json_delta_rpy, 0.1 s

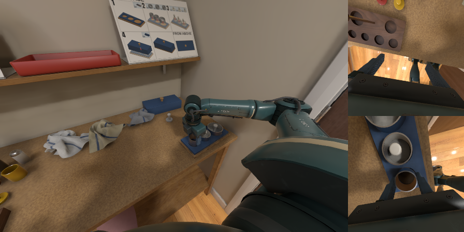R 397 -344 91, 1 -17 -99, -100 1 -1, 52. L 388 319 258, 0 0 -100, 0 -100 0, 110. Base. Head -32 36. Camera 104 -46 520, 69 -43 -58, -52 -85 0

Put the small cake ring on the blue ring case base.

{"right": {"position": {"x": 0.2, "y": 0.4, "z": -2.7}, "grip": 0.45}}
